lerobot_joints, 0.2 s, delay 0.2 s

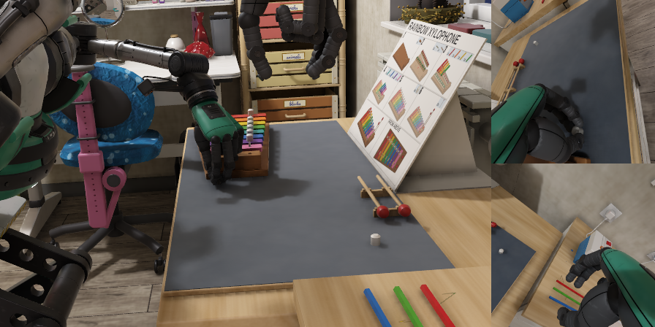R joints 126 71 -64 118 86 -98 46, 505 -261 299, 0 0 -100, 100 0 0, 36, tips 15 21 124, 24 73 125, 6 72 125, -10 40 66, -21 39 60. L joints 118 95 -106 139 95 -50 -22, 409 213 28, 0 1 -100, -50 87 1, 6, tips 15 -37 123, 23 -57 125, 6 -59 125, -10 -40 59, -21 -39 54. Torso joints 86. Camera 434 -939 403, 3 96 -29, 100 -4 -5
{"right_j1.pos": 125.9, "right_j2.pos": 70.5, "right_j3.pos": -64.2, "right_j4.pos": 117.9, "right_j5.pos": 85.9, "right_j6.pos": -97.6, "right_j7.pos": 45.5, "right_grip.pos": 38, "right_thumb_x.pos": 15.2, "right_thumb_y.pos": 21.2, "right_thumb_z.pos": 124.1, "right_index_x.pos": 23.7, "right_index_y.pos": 72.6, "right_index_z.pos": 125.1, "right_middle_x.pos": 6.0, "right_middle_y.pos": 72.1, "right_middle_z.pos": 124.9, "right_ring_x.pos": -9.9, "right_ring_y.pos": 39.9, "right_ring_z.pos": 66.4, "right_little_x.pos": -21.4, "right_little_y.pos": 39.5, "right_little_z.pos": 59.6, "left_j1.pos": 117.7, "left_j2.pos": 95.2, "left_j3.pos": -105.8, "left_j4.pos": 138.5, "left_j5.pos": 95.4, "left_j6.pos": -49.6, "left_j7.pos": -21.6, "left_grip.pos": 6, "left_thumb_x.pos": 14.8, "left_thumb_y.pos": -36.9, "left_thumb_z.pos": 123.4, "left_index_x.pos": 23.3, "left_index_y.pos": -56.9, "left_index_z.pos": 124.6, "left_middle_x.pos": 6.0, "left_middle_y.pos": -58.7, "left_middle_z.pos": 124.5, "left_ring_x.pos": -10.0, "left_ring_y.pos": -39.7, "left_ring_z.pos": 59.3, "left_little_x.pos": -21.0, "left_little_y.pos": -39.4, "left_little_z.pos": 53.5, "t1.pos": 85.7}

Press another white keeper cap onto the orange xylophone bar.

{"right_j1.pos": 126.4, "right_j2.pos": 70.3, "right_j3.pos": -64.0, "right_j4.pos": 117.8, "right_j5.pos": 86.1, "right_j6.pos": -98.1, "right_j7.pos": 45.5, "right_grip.pos": 38, "right_thumb_x.pos": 15.2, "right_thumb_y.pos": 21.7, "right_thumb_z.pos": 124.3, "right_index_x.pos": 23.6, "right_index_y.pos": 71.9, "right_index_z.pos": 125.2, "right_middle_x.pos": 6.0, "right_middle_y.pos": 71.8, "right_middle_z.pos": 125.1, "right_ring_x.pos": -10.0, "right_ring_y.pos": 40.0, "right_ring_z.pos": 66.0, "right_little_x.pos": -21.0, "right_little_y.pos": 39.7, "right_little_z.pos": 59.7, "left_j1.pos": 127.2, "left_j2.pos": 101.8, "left_j3.pos": -100.0, "left_j4.pos": 137.9, "left_j5.pos": 100.8, "left_j6.pos": -60.5, "left_j7.pos": -14.7, "left_grip.pos": 0, "left_thumb_x.pos": 16.1, "left_thumb_y.pos": -46.3, "left_thumb_z.pos": 120.2, "left_index_x.pos": 22.6, "left_index_y.pos": -52.7, "left_index_z.pos": 123.0, "left_middle_x.pos": 5.6, "left_middle_y.pos": -54.6, "left_middle_z.pos": 122.9, "left_ring_x.pos": -9.5, "left_ring_y.pos": -40.8, "left_ring_z.pos": 57.5, "left_little_x.pos": -21.1, "left_little_y.pos": -40.5, "left_little_z.pos": 51.2, "t1.pos": 83.9}
